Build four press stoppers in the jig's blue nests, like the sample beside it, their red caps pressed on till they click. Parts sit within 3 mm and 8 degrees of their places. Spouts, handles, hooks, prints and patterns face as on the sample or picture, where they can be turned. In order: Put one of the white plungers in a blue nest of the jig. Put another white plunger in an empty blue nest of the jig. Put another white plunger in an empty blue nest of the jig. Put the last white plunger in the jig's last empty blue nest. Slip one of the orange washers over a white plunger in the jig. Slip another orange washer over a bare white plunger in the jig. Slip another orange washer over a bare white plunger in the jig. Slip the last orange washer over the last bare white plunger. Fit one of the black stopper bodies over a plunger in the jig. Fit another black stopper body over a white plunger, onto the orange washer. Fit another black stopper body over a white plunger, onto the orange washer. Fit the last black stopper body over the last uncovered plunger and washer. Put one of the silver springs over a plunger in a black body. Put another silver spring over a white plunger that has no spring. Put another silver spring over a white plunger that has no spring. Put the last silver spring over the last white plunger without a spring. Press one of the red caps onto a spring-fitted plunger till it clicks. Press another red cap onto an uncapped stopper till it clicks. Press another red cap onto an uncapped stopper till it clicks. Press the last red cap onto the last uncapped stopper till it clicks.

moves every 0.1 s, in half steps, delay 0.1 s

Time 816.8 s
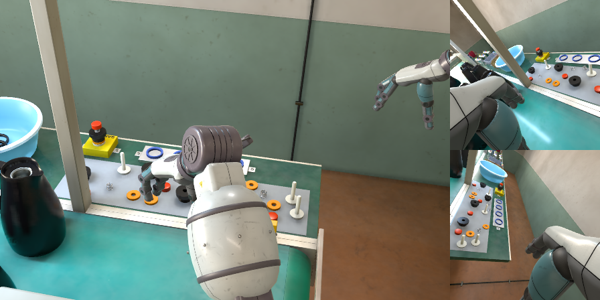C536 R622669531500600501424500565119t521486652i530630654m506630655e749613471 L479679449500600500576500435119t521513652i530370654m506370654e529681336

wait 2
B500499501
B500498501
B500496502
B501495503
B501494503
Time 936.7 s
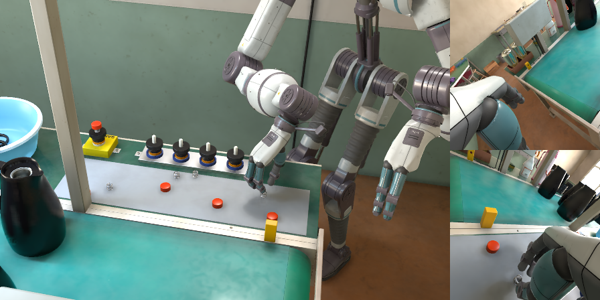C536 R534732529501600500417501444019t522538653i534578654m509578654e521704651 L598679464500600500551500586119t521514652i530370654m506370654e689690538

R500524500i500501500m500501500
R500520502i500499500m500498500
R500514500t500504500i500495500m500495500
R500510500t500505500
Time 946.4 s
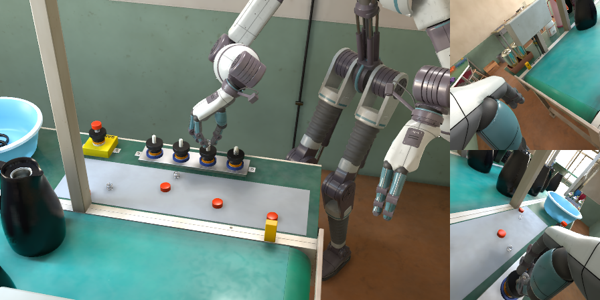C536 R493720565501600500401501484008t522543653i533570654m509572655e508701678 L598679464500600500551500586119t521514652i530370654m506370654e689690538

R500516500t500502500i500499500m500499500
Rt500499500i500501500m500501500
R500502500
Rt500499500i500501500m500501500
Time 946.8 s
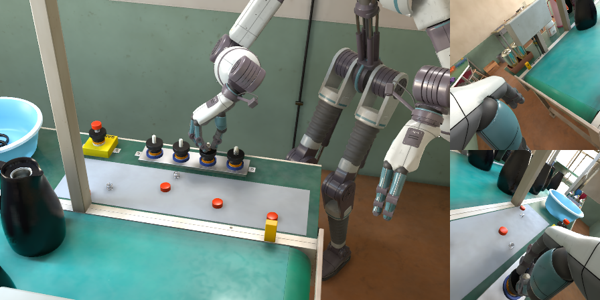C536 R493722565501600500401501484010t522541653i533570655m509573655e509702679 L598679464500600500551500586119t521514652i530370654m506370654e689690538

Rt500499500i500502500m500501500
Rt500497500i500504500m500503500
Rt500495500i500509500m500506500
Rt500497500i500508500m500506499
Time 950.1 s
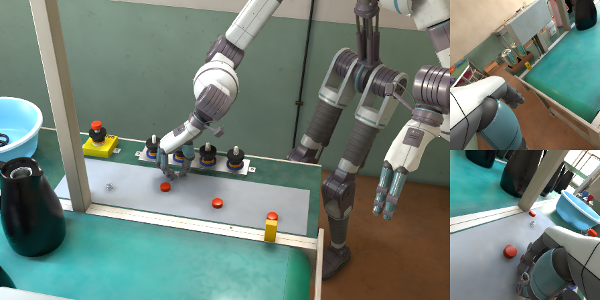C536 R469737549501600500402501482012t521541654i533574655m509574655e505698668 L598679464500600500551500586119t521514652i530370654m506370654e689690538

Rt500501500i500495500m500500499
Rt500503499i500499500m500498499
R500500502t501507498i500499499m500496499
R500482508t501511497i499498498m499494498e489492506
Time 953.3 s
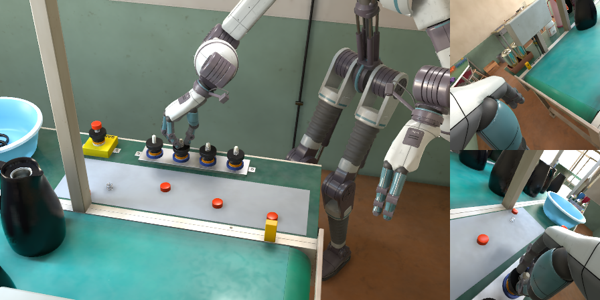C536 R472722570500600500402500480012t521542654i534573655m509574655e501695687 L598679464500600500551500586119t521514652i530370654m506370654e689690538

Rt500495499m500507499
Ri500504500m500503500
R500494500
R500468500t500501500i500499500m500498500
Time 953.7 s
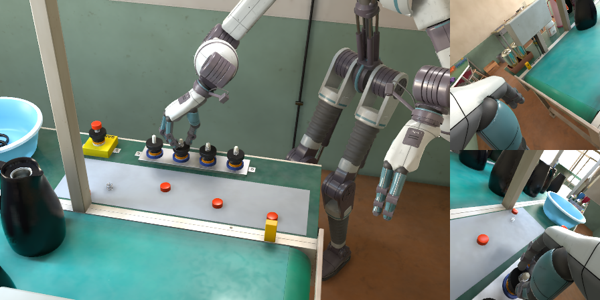C536 R472722570500600500402500480023t521537653i534580655m509580654e500695687 L598679464500600500551500586119t521514652i530370654m506370654e689690538

R495442495t500501500
R466440477
R435458457e465474450
R414482442e464472444
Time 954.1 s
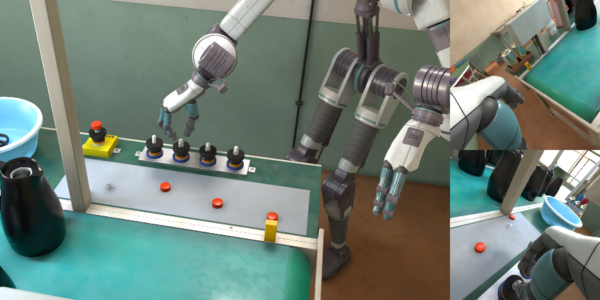C536 R467712567500600500402500480021t521537653i534579655m509579654e496692680 L598679464500600500551500586119t521514652i530370654m506370654e689690538

R408504437e470474443
R410518437e478478445
R410524437e482478446
R412530438498498502500
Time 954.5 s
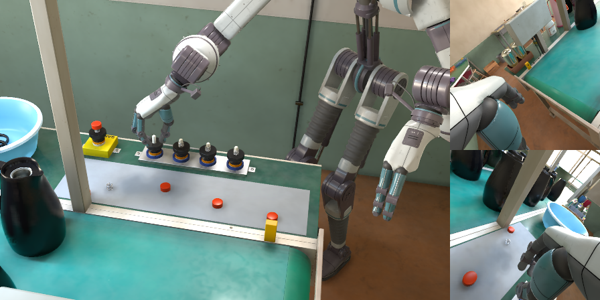C536 R448713553501600501402501480021t521537653i534579655m509579654e490686667 L598679464500600500551500586119t521514652i530370654m506370654e689690538

R412538440
R414546442
R421554446
R439558459e499486455
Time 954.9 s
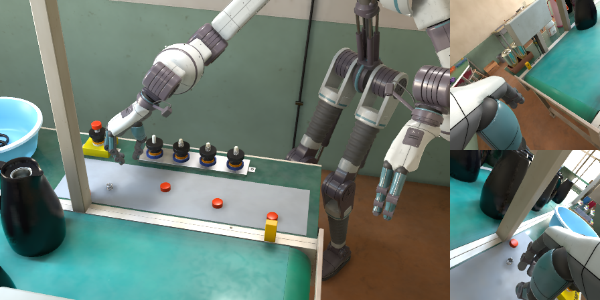C536 R430721541501600501402502479021t521537653i534579655m509579654e489682654 L598679464500600500551500586119t521514652i530370654m506370654e689690538

R461556472e502492472
R482536488
R495514497
hold
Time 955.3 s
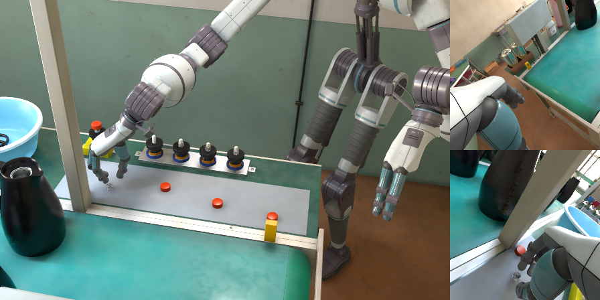C536 R423730535501600501402501479021t521537653i534579655m509579654e489680649 L598679464500600500551500586119t521514652i530370654m506370654e689690538

hold
hold
hold
R494506491
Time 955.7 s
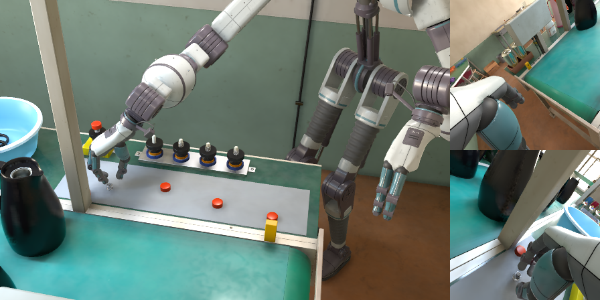C536 R423730536500600500402500479021t521537653i534579655m509579654e489681650 L598679464500600500551500586119t521514652i530370654m506370654e689690538

R487510483
R491518486
R497524495
R502526500
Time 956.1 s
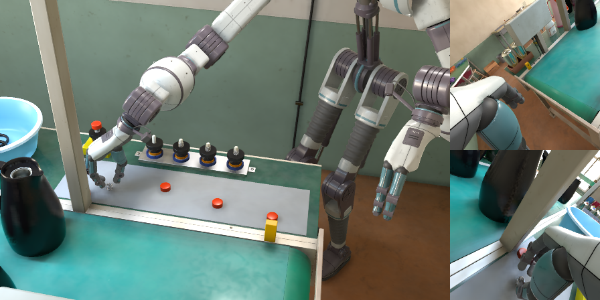C536 R421734533501600500402501479021t521537653i534579655m509579654e490680647 L598679464500600500551500586119t521514652i530370654m506370654e689690538

R500518500t500501500i500498500m500499500
R500514500t500504500i500494500m500495500
R500510500
Rt500504500i500494500m500495500
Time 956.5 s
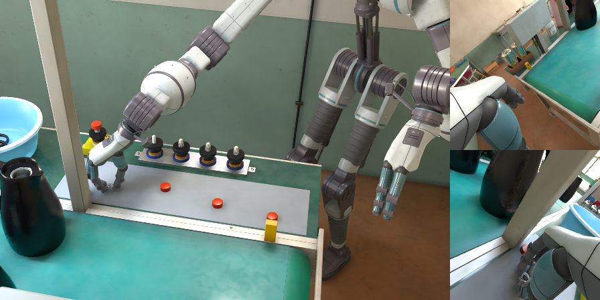C536 R421737533500600500402500479014t521540653i534575655m509575654e491681646 L598679464500600500551500586119t521514652i530370654m506370654e689690538

Rt500504500i500494500m500495500
Rt500504500i500494500m500495500
R500504502t500499500i500493500m500501500
Rt500502499i499498499m500498499
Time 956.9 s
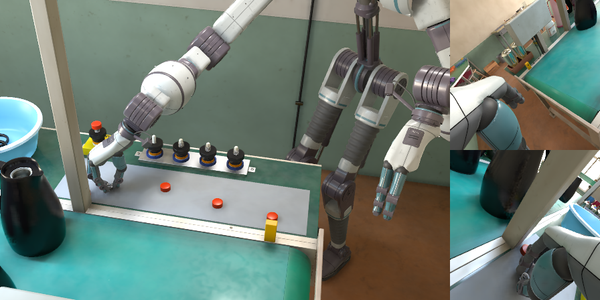C536 R421737533500600500402500479009t521541654i534569656m509572655e491681646 L598679464500600500551500586119t521514652i530370654m506370654e689690538

R504500503t501507498i499498498m500497498
R513480515t501510497i499498498m500495498
R522454531t501507498
R533432549t500505499m500497499e486506562
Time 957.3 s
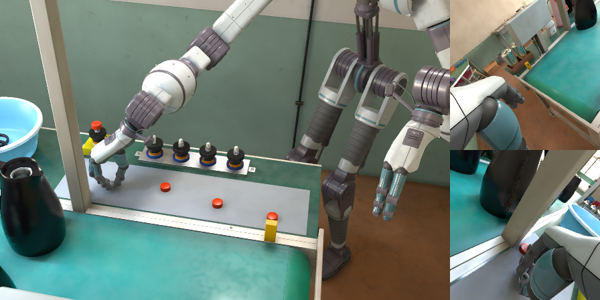C536 R423732536500600500402500479008t522543653i534569655m509572655e490682651 L598679464500600500551500586119t521514652i530370654m506370654e689690538

R546428566500498498500t500505499m500496499
R553430574t500507498
R555434574
R556440576m499496498e495504576
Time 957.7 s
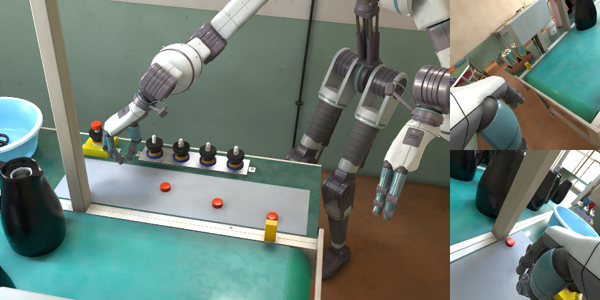C536 R433718551500600499402500478008t521543653i534569654m509573655e489685667 L598679464500600500551500586119t521514652i530370654m506370654e689690538

R559446581
R561456585
R561474583502498498500
R548506565
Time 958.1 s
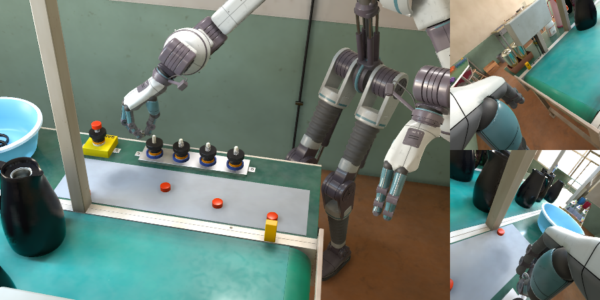C536 R446709568500600499403499478008t521543653i534569655m509572655e489686684 L598679464500600500551500586119t521514652i530370654m506370654e689690538

R531534541e515510548
R515532519
Rt500504499i499498499
R500500500
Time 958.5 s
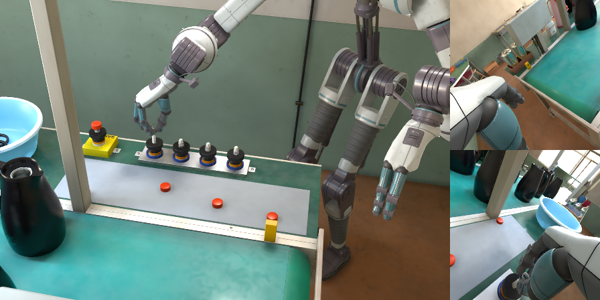C536 R450714574500600500403500477008t521543653i534569654m509572655e492688691 L598679464500600500551500586119t521514652i530370654m506370654e689690538

hold
Ri500498500m500497499
R500506500
R500512498
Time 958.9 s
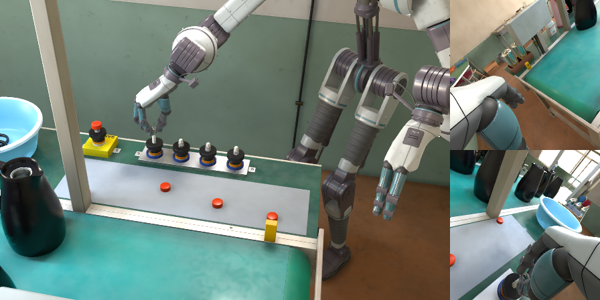C536 R450714574500600500403500477008t521542653i534569655m509572655e492688691 L598679464500600500551500586119t521514652i530370654m506370654e689690538

R502516498
R502516498
R500522500
R500526500
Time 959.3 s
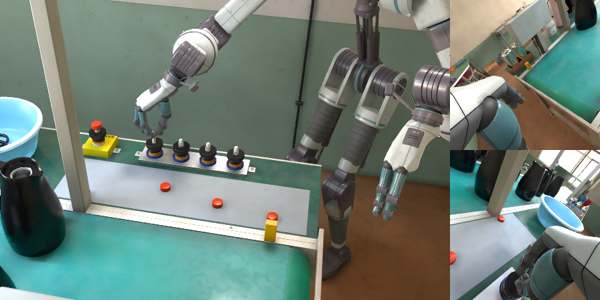C536 R450718573500600500403500477008t521542653i534569655m509572655e493689691 L598679464500600500551500586119t521514652i530370654m506370654e689690538

R500526500
R502520500t500504499i500499499
R500512500t500501500i500499500m500499500
R500508500t500499500i500501500m500501500
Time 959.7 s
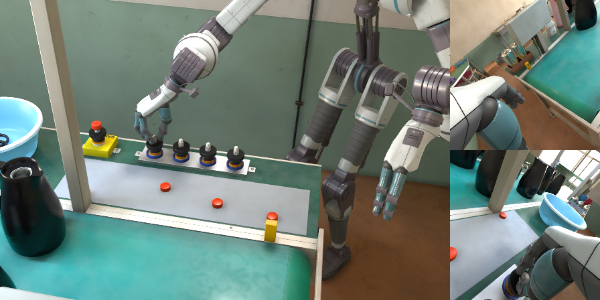C536 R450722574500600500403500477009t521542653i534569655m509572655e494690692 L598679464500600500551500586119t521514652i530370654m506370654e689690538

hold
Rt500499500i500501500m500501500
Rt500499500i500502500m500501500
Rt500497500i500503500m500503500
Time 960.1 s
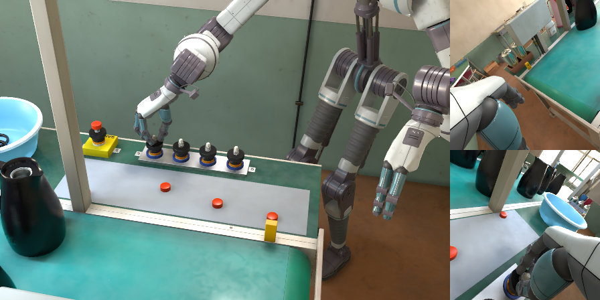C536 R450723574500600500403500477011t521540653i534570655m509574655e494690692 L598679464500600500551500586119t521514652i530370654m506370654e689690538

Rt500495500i500507500m500507500
Ri500508500m500505500
Rt500499500
R500496500
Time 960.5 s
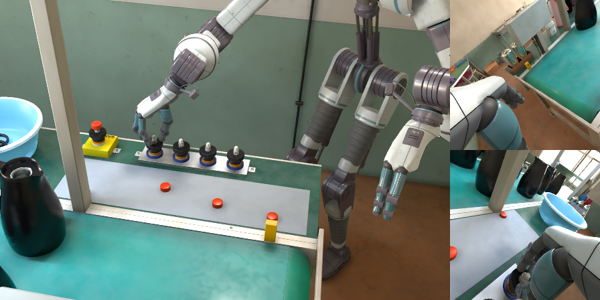C536 R450722574500600500403500477022t521536653i534578655m509580655e494690692 L598679464500600500551500586119t521514652i530370654m506370654e689690538

R498474500498500500500m500499499
R493448495494502499500e483486493
R472440474494508499500e476484465
R452452452496514497500t500499500i499501500m500502500e477486432
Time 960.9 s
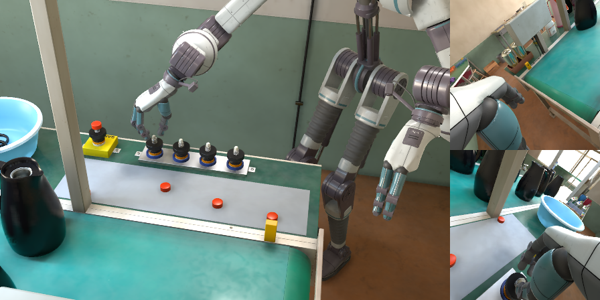C536 R448714571501600497402500480022t521537653i534579655m509579654e492688689 L598679464500600500551500586119t521514652i530370654m506370654e689690538

R437474435496520497500t500495500i499505500m500505500e483488411
R431494427496522499500t500494500i500506500m500507500e490488406
R429512427498522502500e494488407
R430520429498522502500e496486407
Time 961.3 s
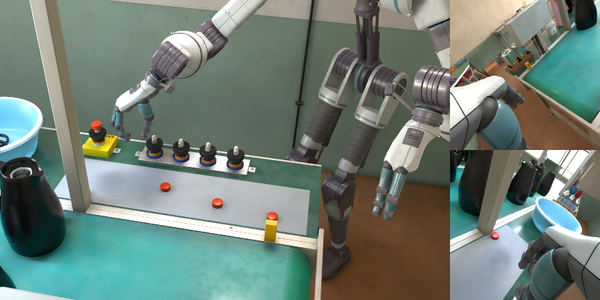C536 R434711557502600495400502495033t521532653i534585655m509585654e489685669 L598679464500600500551500586119t521514652i530370654m506370654e689690538

R432526430495522503500e500484408
R432532430495522503500e502480407
R432538430497522504500e503474405
R434540430497520504500e503468403
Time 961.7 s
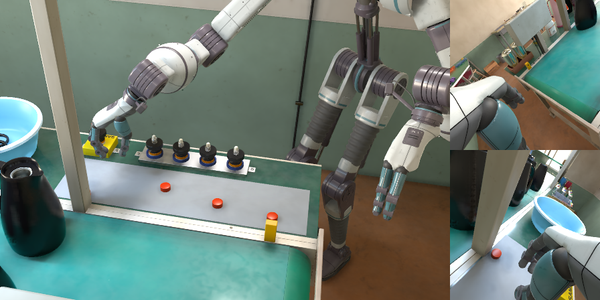C536 R420718542501600493401502511034t521531653i534585655m509586654e489680649 L598679464500600500551500586119t521514652i530370654m506370654e689690538

R436544432497520504500e506460399
R439546437499520504500
R451546450499516504500
R467542463499510504500
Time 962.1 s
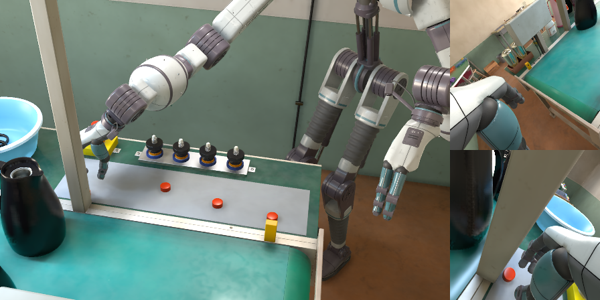C536 R407727528500600492403502524034t521531653i534585655m509586654e491670628 L598679464500600500551500586119t521514652i530370654m506370654e689690538

R481528482
R493510495498502502500
hold
R502502502500500502500
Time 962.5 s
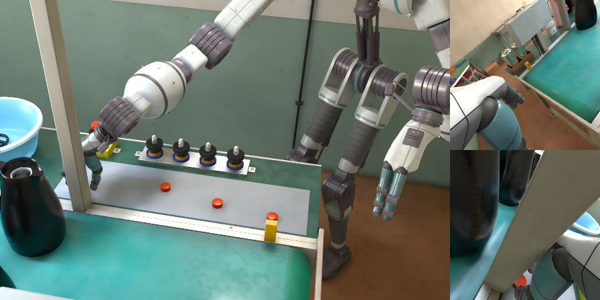C536 R405730526499600491404501526034t521531653i534585655m509586654e492668623 L598679464500600500551500586119t521514652i530370654m506370654e689690538

hold
R500502500
R496504499
R496510499
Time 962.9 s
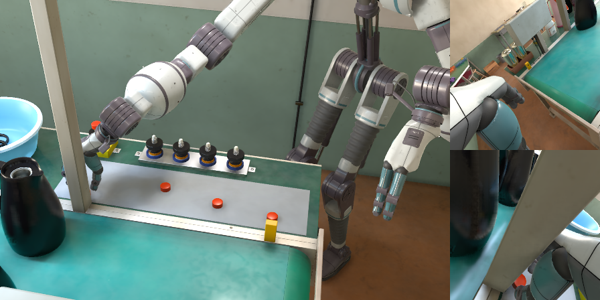C536 R405731526498600492403500526034t521531653i534585655m509586654e492668623 L598679464500600500551500586119t521514652i530370654m506370654e689690538

R498518500
R500522500
R502522500
R500516500t501503500i500497500m500499500
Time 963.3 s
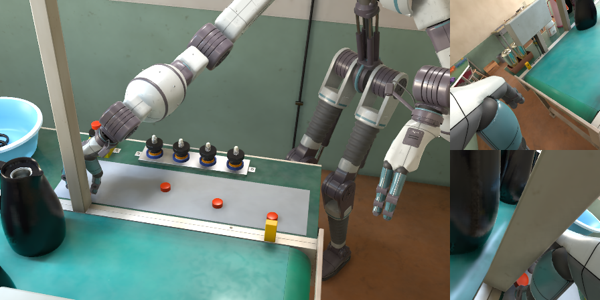C536 R405735526498600492403500526034t521531653i534585655m509586654e493668622 L598679464500600500551500586119t521514652i530370654m506370654e689690538

R500514500t501506500i500494500m500496500
R500508500i500494500
R500504500t500505500i500494500m500496500
R500502500t500499500i500499499m500496500
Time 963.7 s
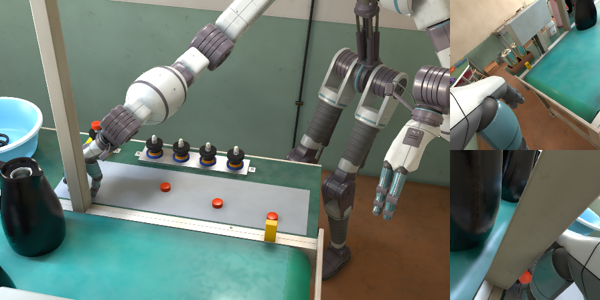C536 R405737526498600492403500526025t522536653i534580655m509582654e493668621 L598679464500600500551500586119t521514652i530370654m506370654e689690538

Rm500496500
Rm500496500
Rt500505499i499497500m500501500
Rt500507499i499496500m500500499
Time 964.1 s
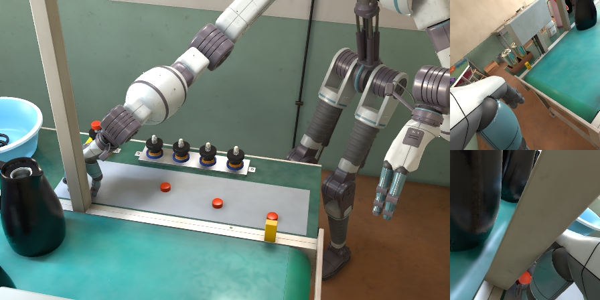C536 R405737526498600492403500526025t521534653i534580654m509580654e493668621 L598679464500600500551500586119t521514652i530370654m506370654e689690538

R502502502
R501500506
R502500511t501504499
R504500513
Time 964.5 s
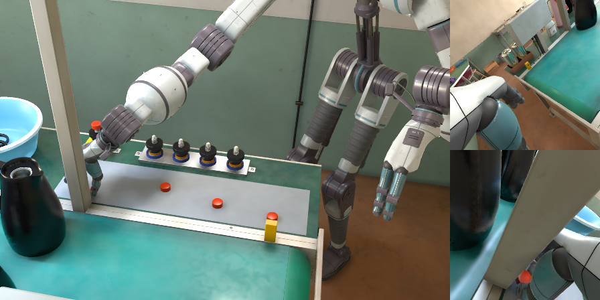C536 R405737527498600492403500526024t521536653i534579655m509581654e493669623 L598679464500600500551500586119t521514652i530370654m506370654e689690538

R504500513
R502500511
R501500506
R501500504m500499500
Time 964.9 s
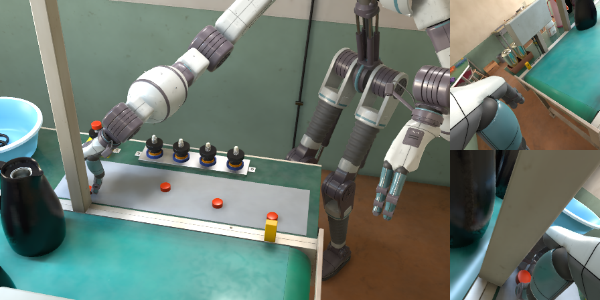C536 R406737529498600492403500526024t521536653i534579655m509581654e493671626 L598679464500600500551500586119t521514652i530370654m506370654e689690538

Rt500501500i500499500
Rt500499500i500501500m500501500
hold
Rt500499500i500501500m500502500
Rt500499500i500501500
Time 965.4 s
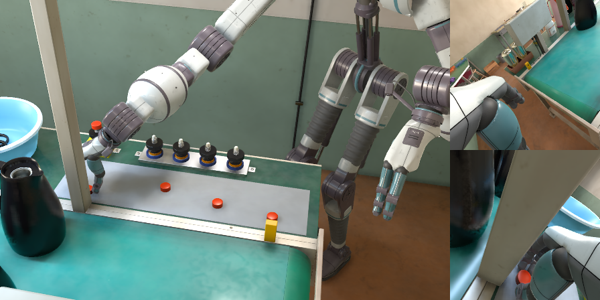C536 R406737530498600492403500526026t521535653i534580655m509582654e493672626 L598679464500600500551500586119t521514652i530370654m506370654e689690538

Rt500497500i500504500m500503500
Rt500496500i500505500m500503500
Ri500505500
hold
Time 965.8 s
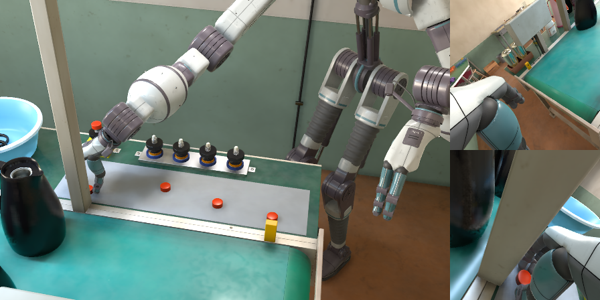C536 R406737530498600492403500526033t521531653i534584655m509585654e493672626 L598679464500600500551500586119t521514652i530370654m506370654e689690538

hold
hold
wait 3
R500496500504500499500
R498494500509500498500
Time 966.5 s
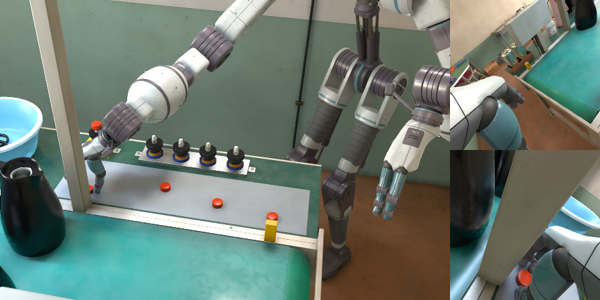C536 R406736530498600493403500526035t521530653i534586655m509585654e493671626 L598679464500600500551500586119t521514652i530370654m506370654e689690538

R496492497511500496500i500499500
R498494498511500496500
hold
hold
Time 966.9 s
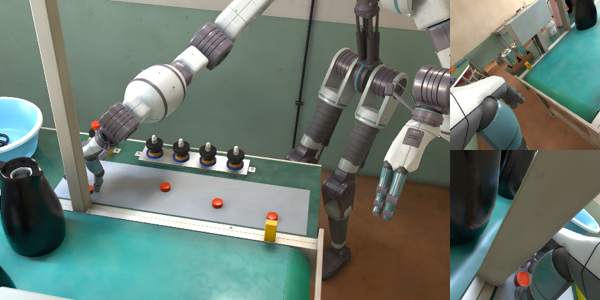C536 R405735529501600499403501526035t521530653i534586655m509585654e493667621 L598679464500600500551500586119t521514652i530370654m506370654e689690538

R500500502502500500500
hold
R500500498
R502500498
